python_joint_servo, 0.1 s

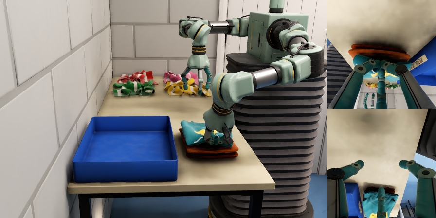R joints 90 -9 -89 89 -126 111 90, 391 151 140, 0 0 -100, -88 48 0, 90, tips 0 -53 147, 46 27 146, -46 26 146. L joints 63 79 -73 65 -94 104 -13, 400 552 73, 3 -50 -87, 80 54 -28, 2, tips 0 5 148, 7 -7 148, -12 -7 145. Torso joints 324. Base. Camera 619 1540 506, -6 -95 -31, -100 6 1
right.servo_j([1.578, -0.151, -1.548, 1.559, -2.193, 1.938, 1.579])
right.gripper.move(0.090)
right.move_thumb(0.000, -0.053, 0.147)
right.move_index(0.046, 0.027, 0.146)
right.move_middle(-0.046, 0.026, 0.146)
left.servo_j([1.101, 1.379, -1.270, 1.142, -1.638, 1.811, -0.226])
left.gripper.move(0.002)
left.move_thumb(0.000, 0.005, 0.148)
left.move_index(0.007, -0.007, 0.148)
left.move_middle(-0.012, -0.007, 0.145)
torso.move(0.324)
base.move(0.000, 0.000, 0.000)

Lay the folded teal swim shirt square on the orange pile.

right.gripper.move(0.091)
right.move_middle(-0.046, 0.027, 0.146)
left.servo_j([1.097, 1.382, -1.271, 1.145, -1.634, 1.809, -0.245])
left.gripper.move(0.010)
left.move_thumb(0.000, -0.014, 0.136)
left.move_index(-0.016, 0.010, 0.131)
left.move_middle(0.006, 0.004, 0.134)
